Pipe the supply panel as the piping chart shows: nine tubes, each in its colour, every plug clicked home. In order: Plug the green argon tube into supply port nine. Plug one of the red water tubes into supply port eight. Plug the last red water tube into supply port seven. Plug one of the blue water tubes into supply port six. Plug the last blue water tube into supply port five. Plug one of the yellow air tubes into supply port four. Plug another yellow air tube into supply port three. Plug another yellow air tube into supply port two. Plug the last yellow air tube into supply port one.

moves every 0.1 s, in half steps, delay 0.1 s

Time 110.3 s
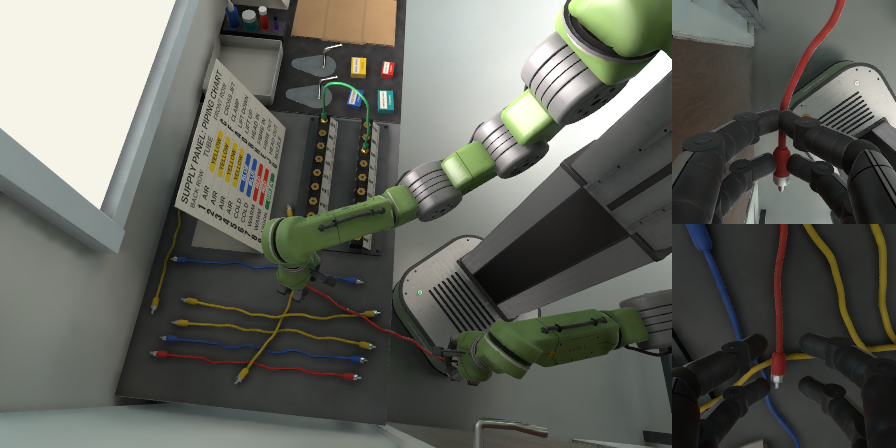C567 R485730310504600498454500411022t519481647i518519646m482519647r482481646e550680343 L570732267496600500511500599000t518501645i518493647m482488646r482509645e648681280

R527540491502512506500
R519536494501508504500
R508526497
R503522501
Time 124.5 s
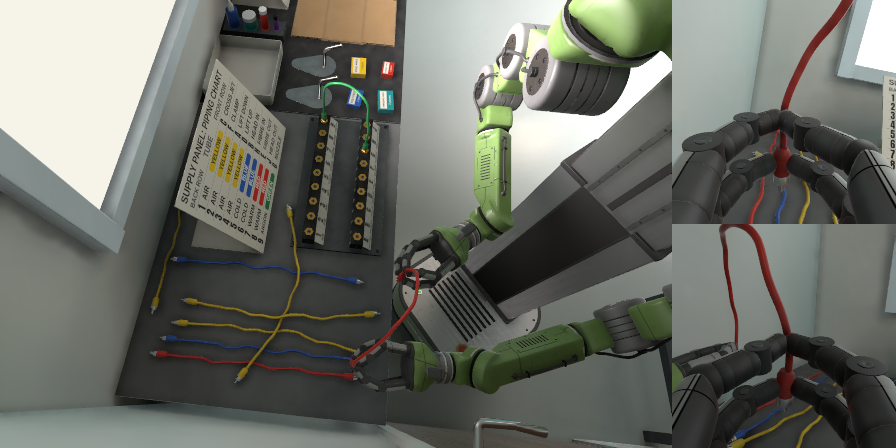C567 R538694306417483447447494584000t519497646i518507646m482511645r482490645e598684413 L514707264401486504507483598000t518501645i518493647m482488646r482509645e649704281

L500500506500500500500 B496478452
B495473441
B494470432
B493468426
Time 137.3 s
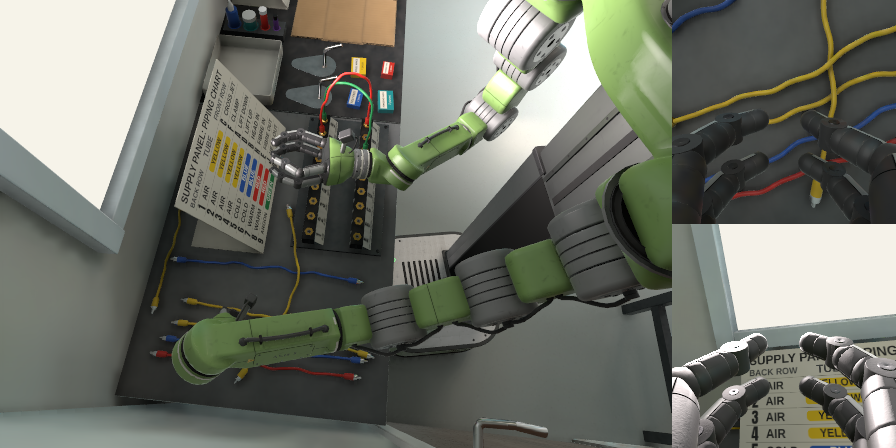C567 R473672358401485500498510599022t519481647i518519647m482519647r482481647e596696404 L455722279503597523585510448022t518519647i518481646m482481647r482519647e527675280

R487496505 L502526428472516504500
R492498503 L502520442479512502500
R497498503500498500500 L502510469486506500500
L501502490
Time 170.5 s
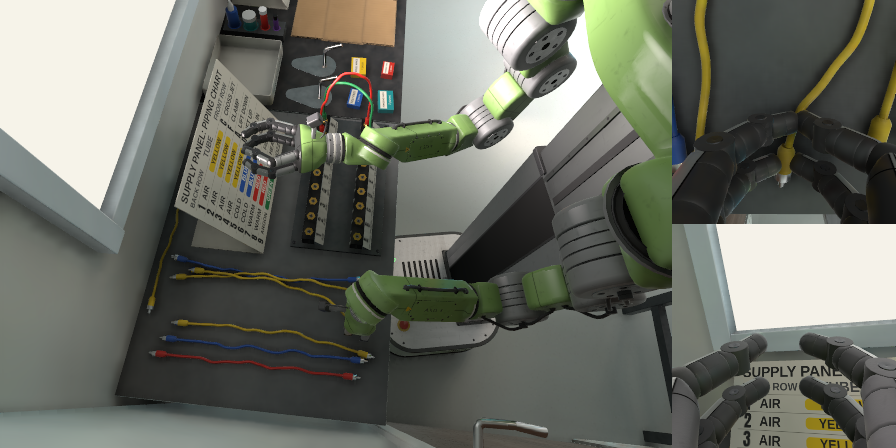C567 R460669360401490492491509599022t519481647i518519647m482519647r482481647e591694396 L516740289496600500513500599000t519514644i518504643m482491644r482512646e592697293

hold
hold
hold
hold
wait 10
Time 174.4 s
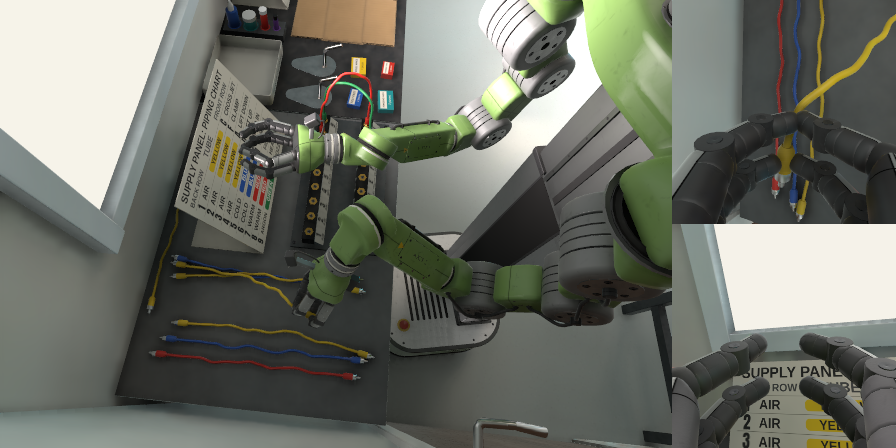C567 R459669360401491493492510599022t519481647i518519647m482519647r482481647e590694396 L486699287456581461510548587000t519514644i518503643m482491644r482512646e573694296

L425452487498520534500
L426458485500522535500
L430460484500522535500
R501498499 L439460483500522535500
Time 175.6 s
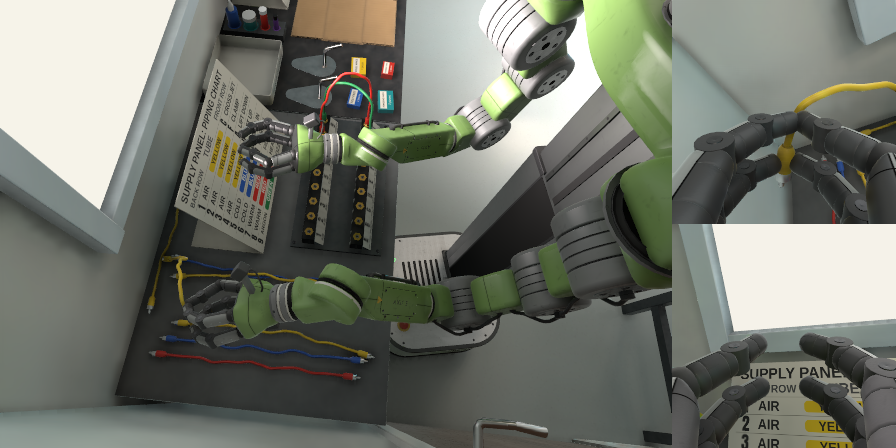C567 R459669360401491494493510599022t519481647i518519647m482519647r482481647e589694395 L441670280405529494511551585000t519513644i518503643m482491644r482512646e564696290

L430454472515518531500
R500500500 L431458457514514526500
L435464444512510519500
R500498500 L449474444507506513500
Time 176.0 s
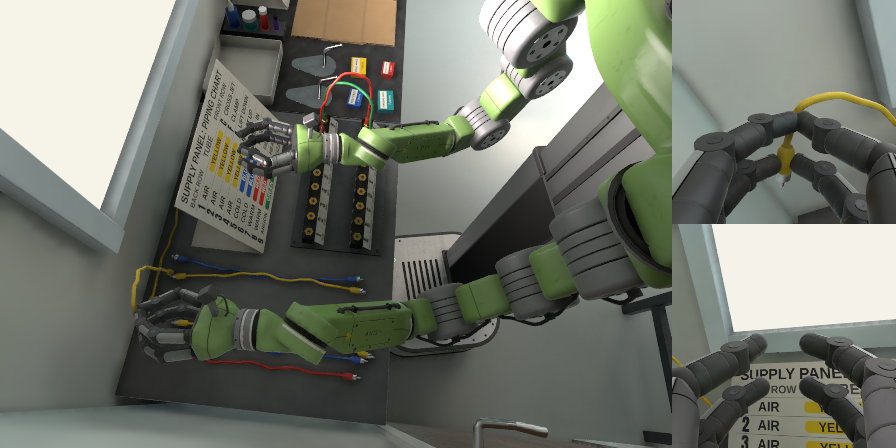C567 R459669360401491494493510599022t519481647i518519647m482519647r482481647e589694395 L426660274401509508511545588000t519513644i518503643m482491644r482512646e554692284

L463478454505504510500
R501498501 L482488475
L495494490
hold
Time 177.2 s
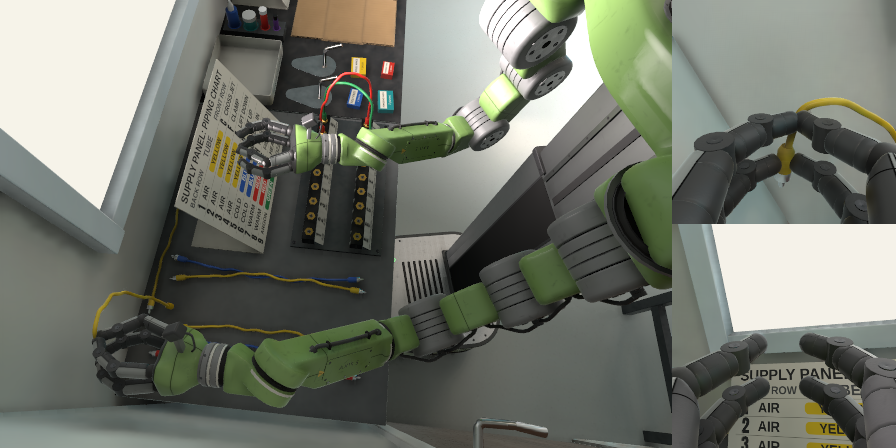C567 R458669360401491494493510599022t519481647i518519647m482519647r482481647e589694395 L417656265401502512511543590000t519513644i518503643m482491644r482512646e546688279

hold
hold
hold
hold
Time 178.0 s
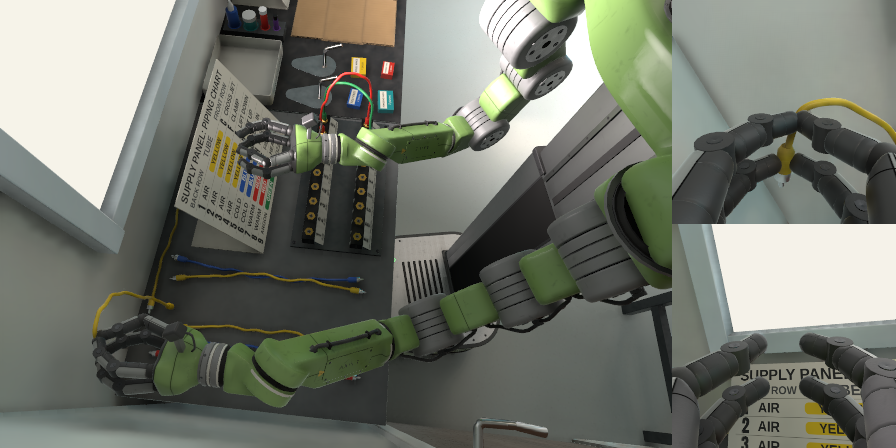C567 R458669360401491494493510599022t519481647i518519647m482519647r482481647e589694395 L417656265401502512511543590000t519513644i518503643m482491644r482512646e546688279

hold
hold
hold
hold
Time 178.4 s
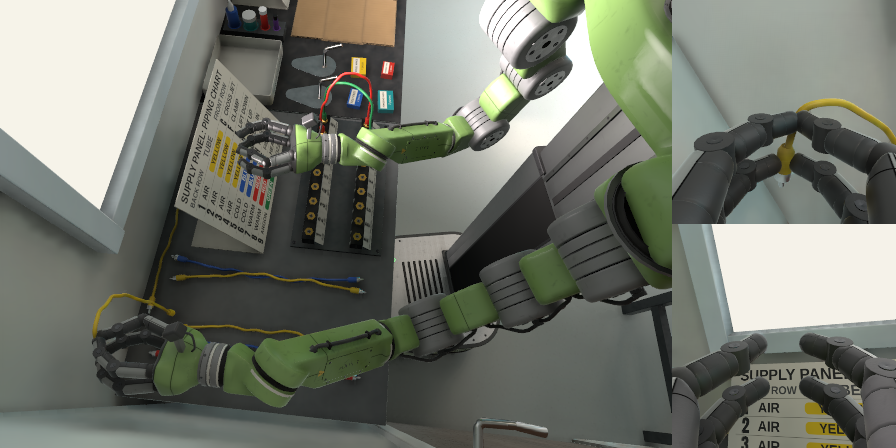C567 R458669360401491494493510599022t519481647i518519647m482519647r482481647e589694395 L417656265401502512511543590000t519513644i518503643m482491644r482512646e546688279

hold
hold
hold
hold
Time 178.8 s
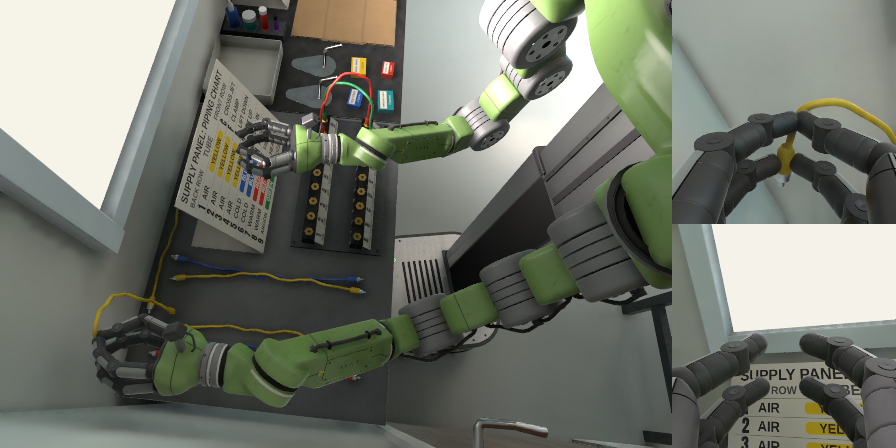C567 R458669360401491494493510599022t519481647i518519647m482519647r482481647e589694395 L417656265401502512511543590000t519513644i518503643m482491644r482512646e546688279

hold
hold
hold
hold
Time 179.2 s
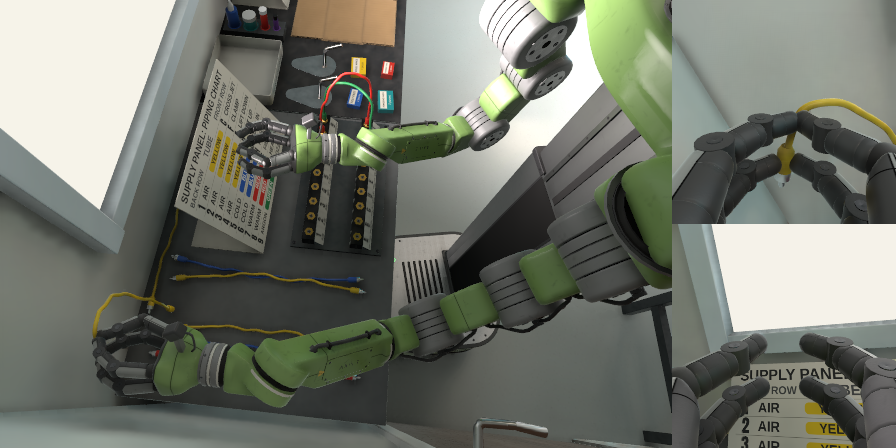C567 R458669360401491494493510599022t519481647i518519647m482519647r482481647e589694395 L417656265401502512511543590000t519513644i518503643m482491644r482512646e546688279

hold
hold
hold
hold
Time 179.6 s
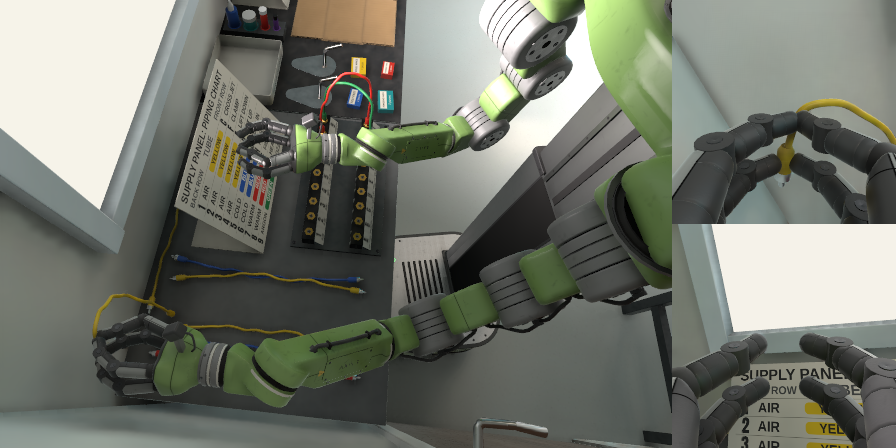C567 R458669360401491494493510599022t519481647i518519647m482519647r482481647e589694395 L417656265401502512511543590000t519513644i518503643m482491644r482512646e546688279

hold
hold
hold
hold
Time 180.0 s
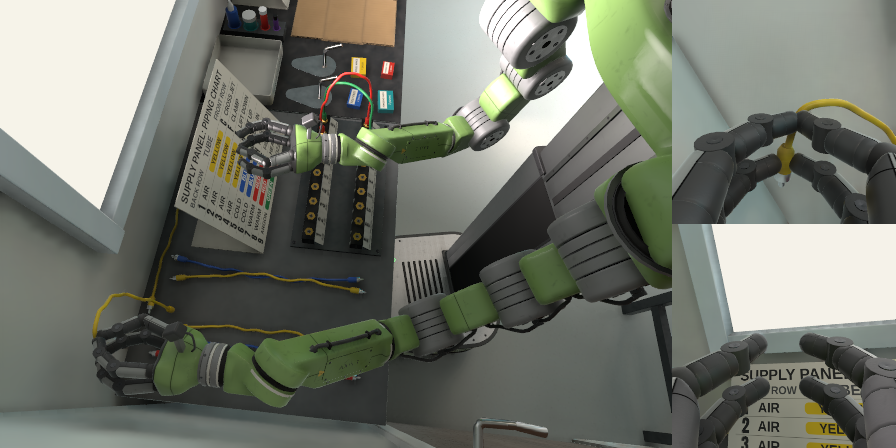C567 R458669360401491494493510599022t519481647i518519647m482519647r482481647e589694395 L417656265401502512511543590000t519513644i518503643m482491644r482512646e546688279

hold
hold
hold
hold
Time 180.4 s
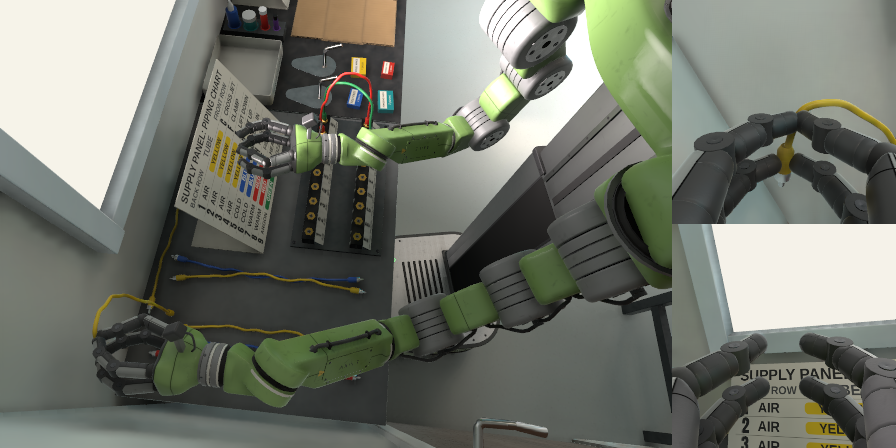C567 R458669360401491494493510599022t519481647i518519647m482519647r482481647e589694395 L417656265401502512511543590000t519513644i518503643m482491644r482512646e546688279

hold
Lt500472483i500537466m500542468r500453464
Lt500473484i500535469m500536473r500462471
Lt500472483i500536467m500536472r500461469
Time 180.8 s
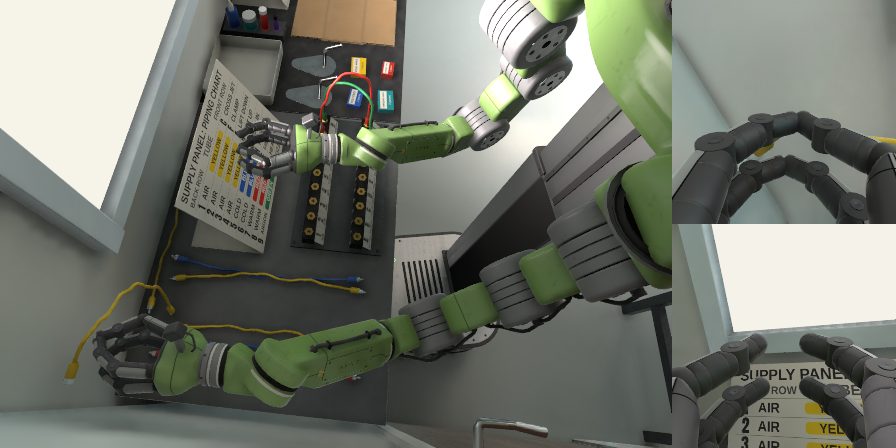C567 R458669360401491494493510599022t519481647i518519647m482519647r482481647e589694395 L417656265401502512511543590000t519513644i518504643m482496642r482505643e546688279

Lt500503503i500496504m500496504r500502503
Lt500501503i500492504m500497504r500500503
Lm500498503
Lt500496500m500502501r500497500
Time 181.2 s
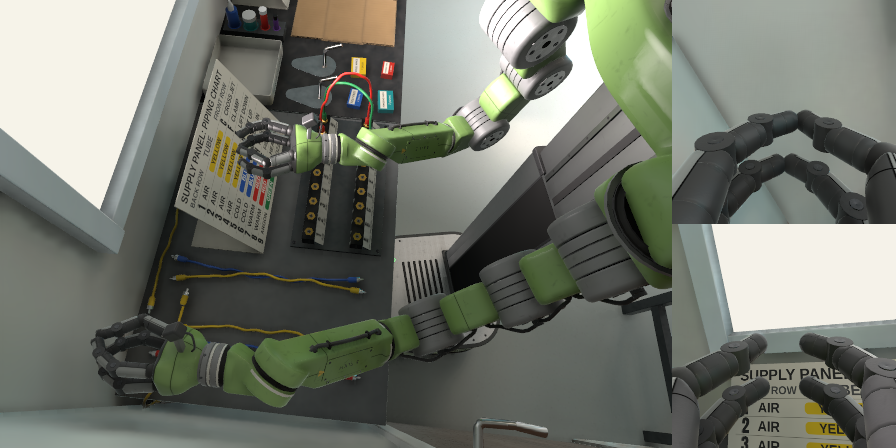C567 R458669360401491494493510599022t519481647i518519647m482519647r482481647e589694395 L417656265401502512511543590000t519515646i518501645m482494645r482507646e546688279

Lt500494500
Lm500503500
Lt500495500
Lt500494500
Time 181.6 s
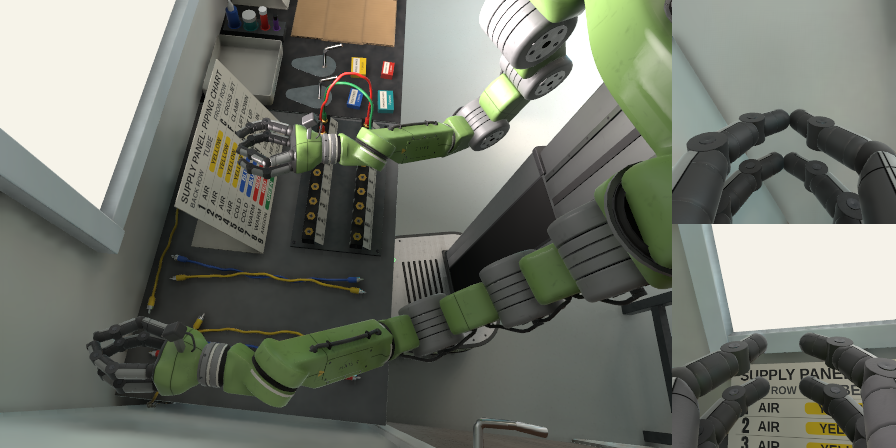C567 R458669360401491494493510599022t519481647i518519647m482519647r482481647e589694395 L417656265401502512511543590000t519510647i518496647m482493647r482507647e546688279

Lt500488494i500517491m500518491r500482491
Lt500487494i500519490m500520490r500479490
L503506500499498499500t500495497i500509496m500510496r500490496
L504530496496496493500t500498499i500505498m500506498r500494498
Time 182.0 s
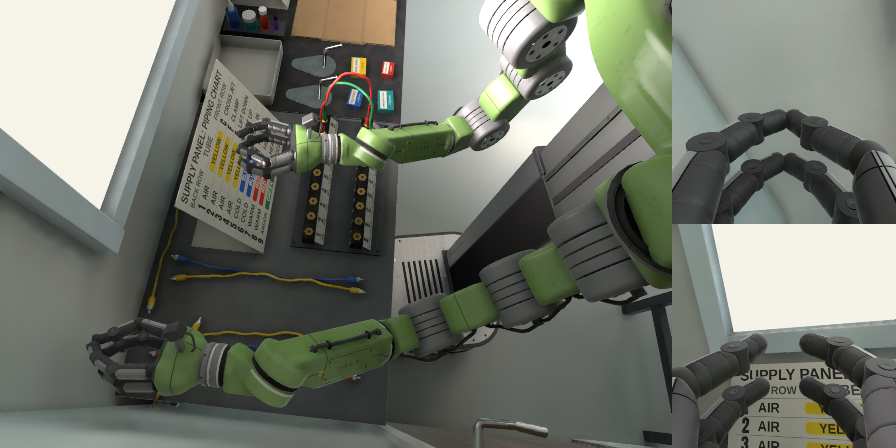C567 R458669360401491494493510599022t519481647i518519647m482519647r482481647e589694395 L417656265401502512511543590000t519507646i518496647m482495647r482506647e546688279

L505536494496496493500m500506497r500494497
L504520496t500497498i500504498m500506497r500494497
hold
L501498501t500497498m500505497r500494497
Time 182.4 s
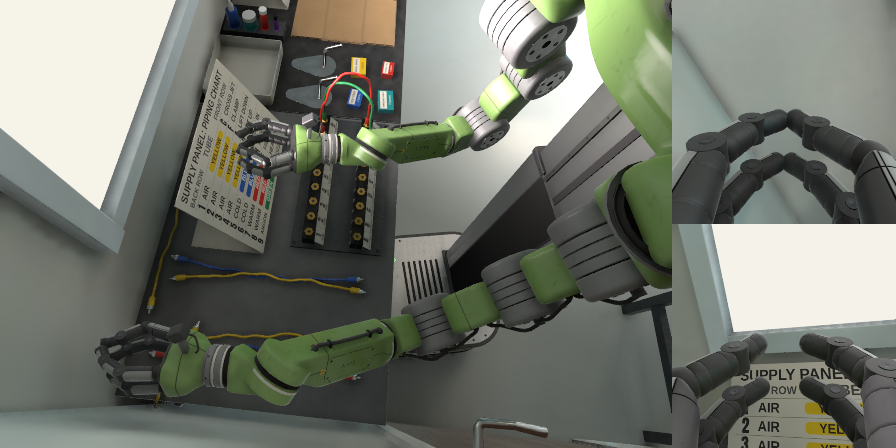C567 R458669360401491494493510599022t519481647i518519647m482519647r482481647e589694395 L418662264401505509511544589000t519508647i518496647m482494647r482506647e548689279

hold
L503500503
R501498501 L502516521497506492500t500500499i500500498m500502498r500499498
L500536544495512482500t500506500i500492500m500494500r500507500
R500498503497500500500 L502552562493516472500t500510500i500487500m500488500r500512500
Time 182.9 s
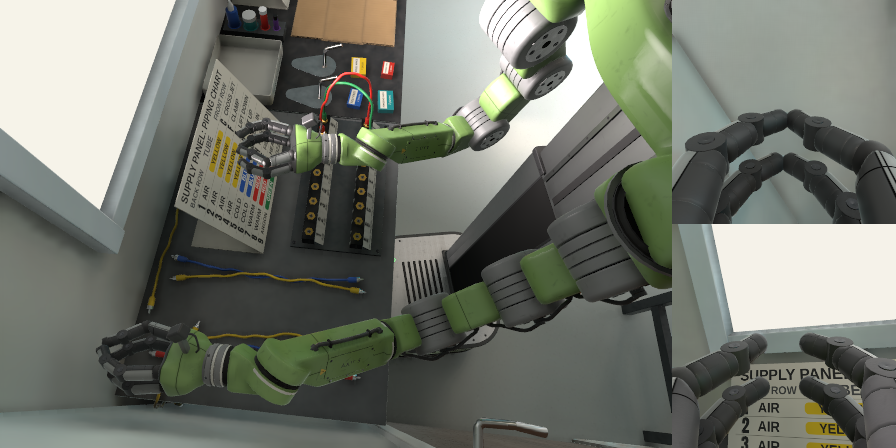C567 R458669360401491494493510599022t519481647i518519647m482519647r482481647e589694395 L418663265401508511513545589000t519508646i518495646m482493646r482506647e548689280

R499498504 L505562571492520468500i500488501m500488501r500512501
R499498504497502500500 L505564573490522466500r500508500
R499498504 L505562573488522466500m500497500r500503500
R500498503497500500500 L508562573488522466500
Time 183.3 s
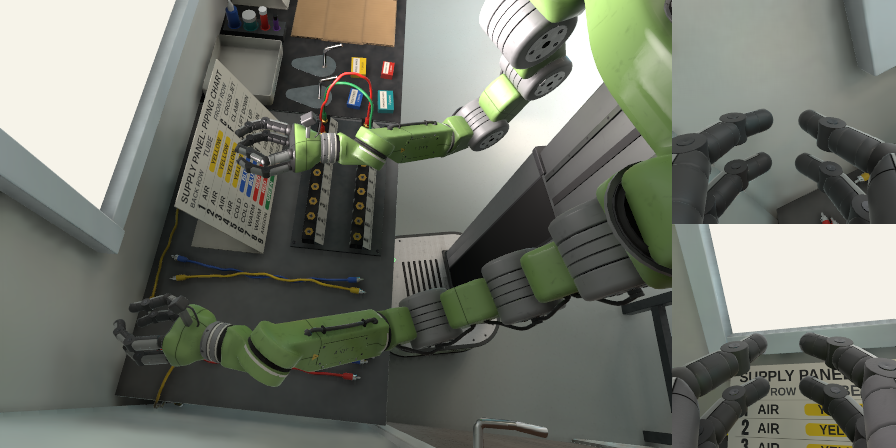C567 R458669361401491494493511599022t519481647i518519647m482519647r482481647e588694395 L418676279407529522534544583019t519518646i518483647m482482647r482518647e546688282

R499498504 L509562575488522466500t500499500
R500498506497500500500 L509562575486522468500m500501500r500499500
R500496506 L508560573485522469500
R500496503499502501500 L509562572483522468500i500501500
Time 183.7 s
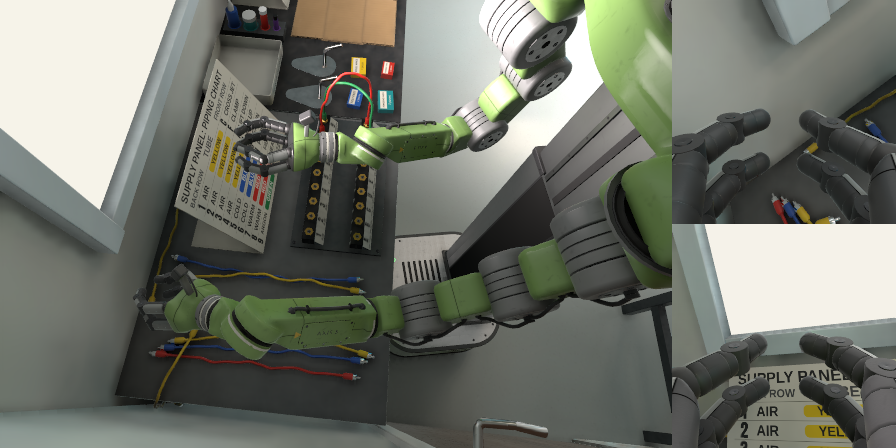C567 R457669361401491495493513599022t519481647i518519647m482519647r482481647e588694395 L420690295421552532556541572019t519518646i518482647m482482646r482518647e541684286

R499498501499502501500 L512558569485522469500r500499500
R499498501 L514550558486518474500
R500498503497500500500 L514538546488514481500
L511520527493508487500
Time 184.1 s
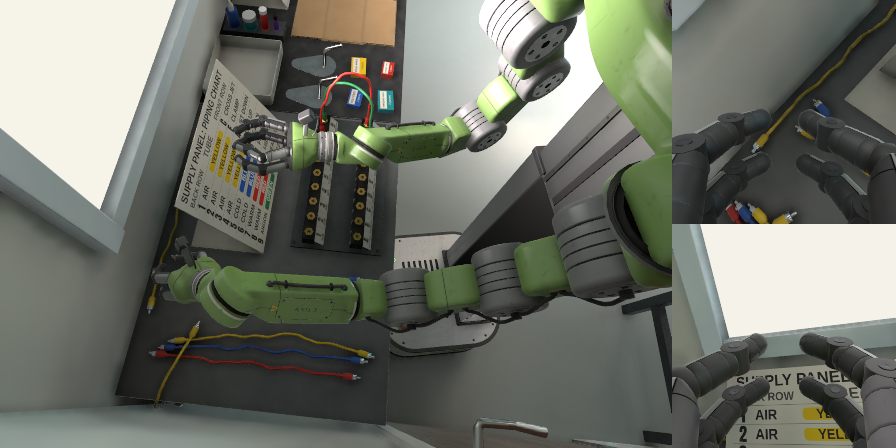C567 R456668362401490496494514599022t519481647i518519647m482519647r482481647e587694394 L422704309439571536574534558018t519517646i518483647m482483646r482517646e535680290

hold
hold
L501498499
hold
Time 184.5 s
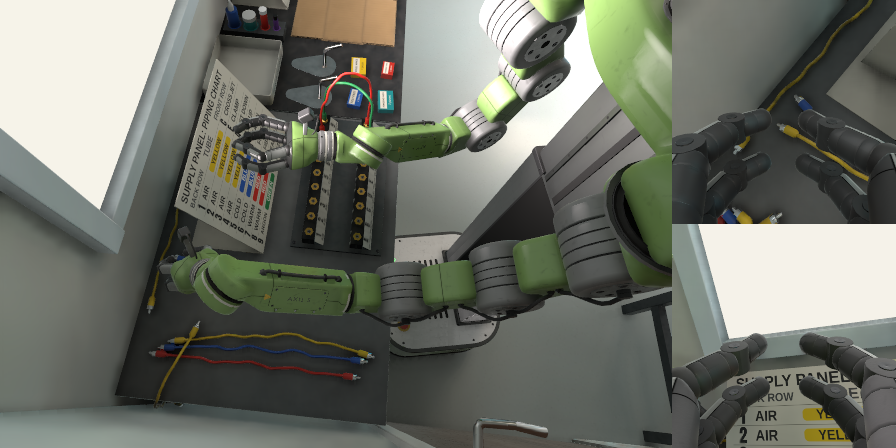C567 R456668362401490496494515599022t519481647i518519647m482519647r482481647e587694394 L423707313444575535578532554018t519517646i518483647m482483646r482517646e533679292

hold
hold
L501498499
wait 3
B503502500
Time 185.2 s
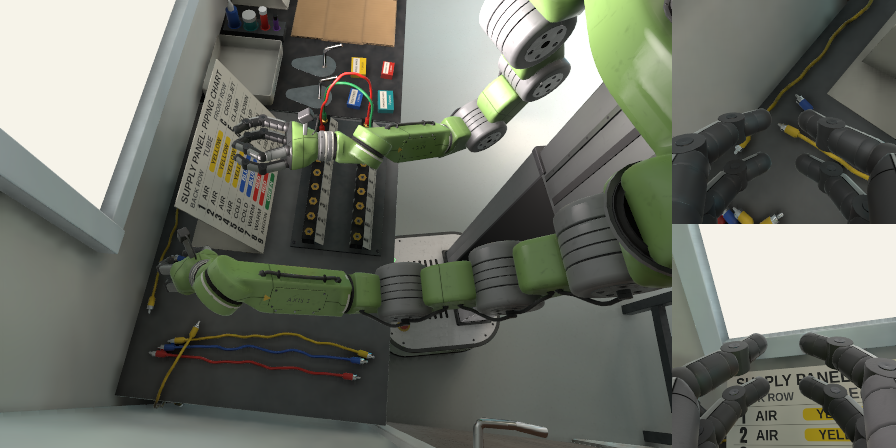C567 R456668362401490496494515599022t519481647i518519647m482519647r482481647e587694394 L423707312444575536578532554018t519517646i518483647m482483646r482517646e533678291

B511510502
B523520504
B534530506
B539535507
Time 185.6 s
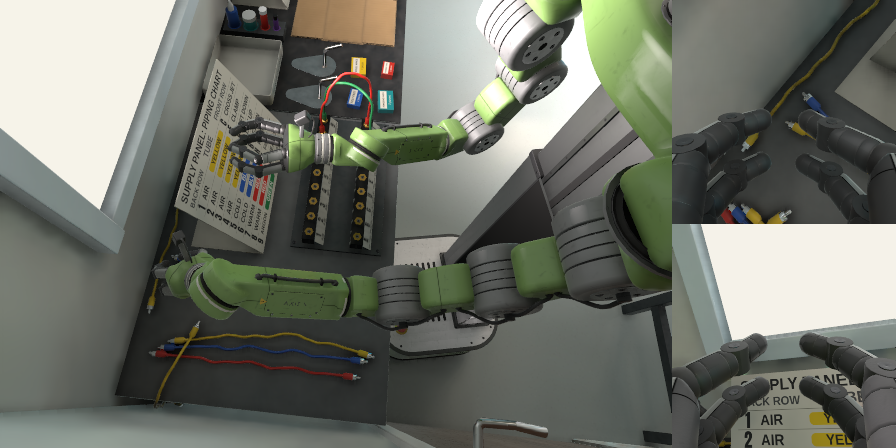C567 R453668359401490495494516599022t519481647i518519647m482519647r482481647e583694390 L420705309444575535577533555018t519517646i518483647m482483646r482517646e529678287

B539535507
B533529506
B522519504
hold
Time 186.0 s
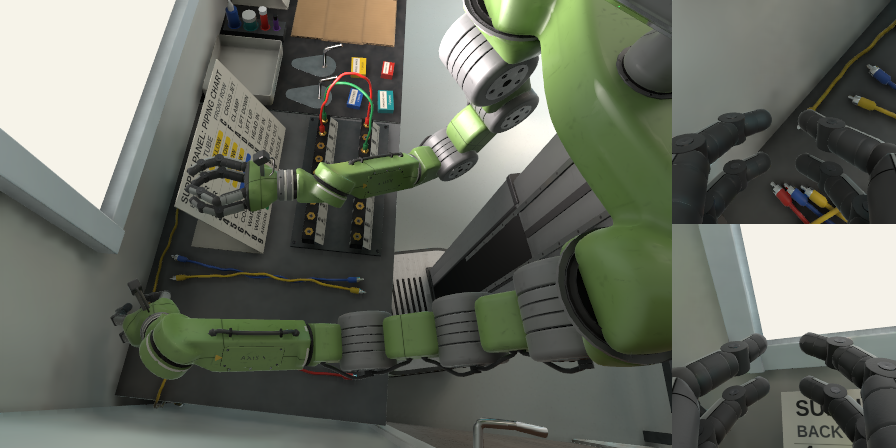C567 R436669337401491493492514599022t519481647i518519647m482519647r482481647e568694374 L404708287444575535576531557018t519517646i518483647m482483646r482517646e516678270

hold
hold
hold
hold
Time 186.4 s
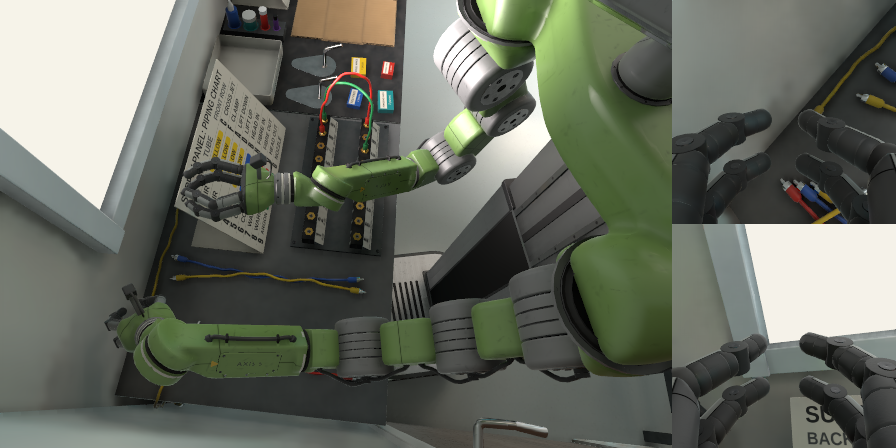C567 R437668338401490493492515598022t519481647i518519647m482519647r482481647e567694372 L405706287443575534576532556018t519517646i518483647m482483646r482517646e515679268

hold
hold
hold
hold
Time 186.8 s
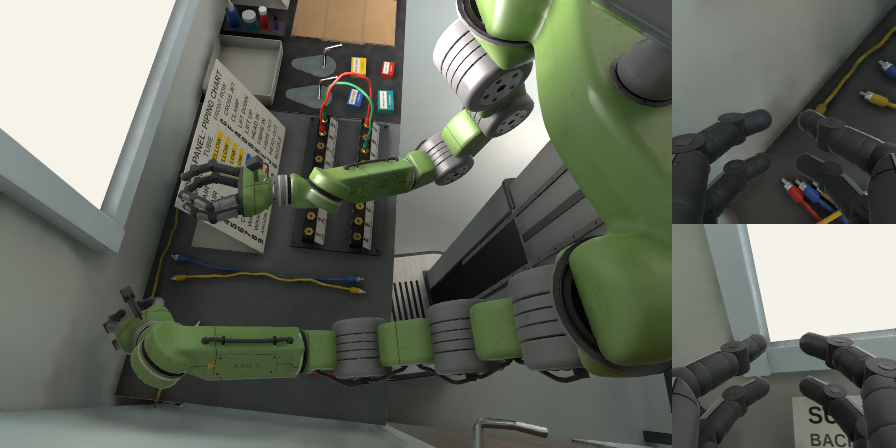C567 R435669336401491493492515599022t519481647i518519647m482519647r482481647e566694372 L403707285444575534576531557018t519517646i518483647m482483646r482517646e514678268

hold
L501500501499502499500
R499500499 L501510501493508496500
R497498500 L504518504489516492500
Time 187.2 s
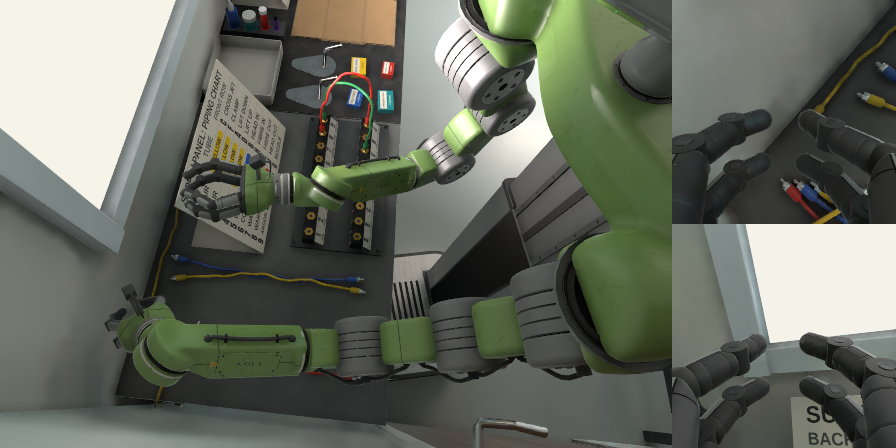C567 R436668337401490493491515599022t519481647i518519647m482519647r482481647e566694372 L404707286444575534576532556018t519517646i518483647m482483646r482517646e514678268

R500496503497500500500 L507524507483522489500
R501496504 L511524508480526486500
R503496503 L514524508479528485500
R500496503499502501500 L514524508480528486500
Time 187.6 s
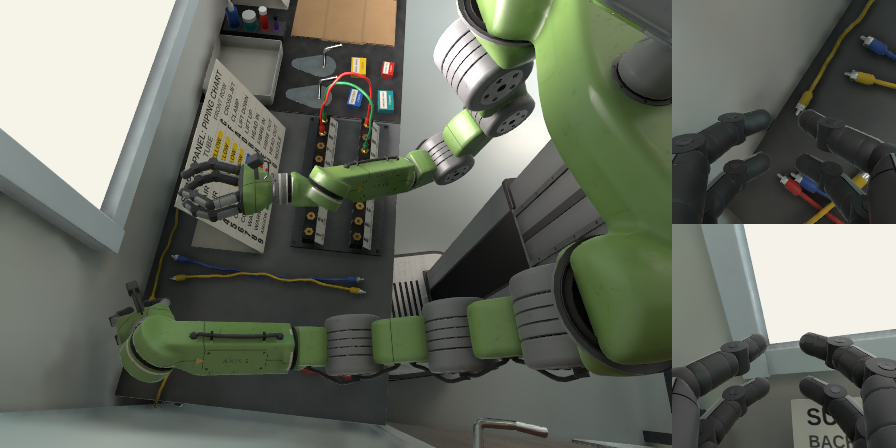C567 R435668337401490493492516598022t519481647i518519647m482519647r482481647e566694372 L405712287455583533586531541018t519517646i518483647m482483646r482517646e509674269

R500496503497502500500 L516524507479528487500
L517524506479528487500
R500496503 L520522506480528486500
R500496503499500499500 L524520504480528486500
